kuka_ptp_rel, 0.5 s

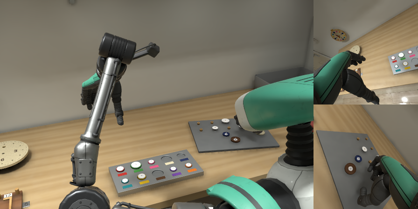R joints 98 88 -78 121 -104 61 -151, 513 -328 888, 1 1 -100, 99 13 1, 28, tips 15 17 106, 16 77 107, 7 44 74, -9 40 65, -21 39 60. L joints 121 59 -49 102 84 -115 38, 467 284 1185, 0 0 -100, -100 0 0, 96, tips 15 12 123, 21 -106 124, 4 -106 125, -13 -107 122, -28 -104 102. Torso joints 148. Base. Camera -242 613 1578, 75 -50 -44, -57 -82 -3

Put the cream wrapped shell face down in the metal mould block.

R: PTP_REL {A1 -3.15, A2 6.26, A3 -0.64, A4 -5.16, A5 4.37, A6 -5.82, A7 -9.25}
R: GRIP(28.7)
R: SET_thumb({thumb_x 0.7, thumb_y -1.3, thumb_z 0.1})
